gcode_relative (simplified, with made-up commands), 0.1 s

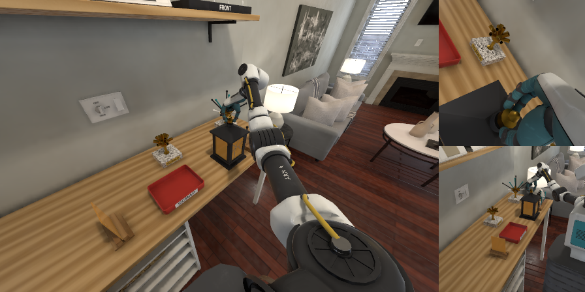R 565 -508 263, 0 0 -100, 80 60 0, 25, tips 14 25 124, 24 66 125, 6 66 125, -10 43 56, -22 42 51. Base. Head -37 38. Camera 65 -59 625, 62 -47 -62, -61 -80 0

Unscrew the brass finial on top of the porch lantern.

G91 G1 X0.0 Y0.0 Z0.0 A0.0 B0.0 C-6.8 S30.6
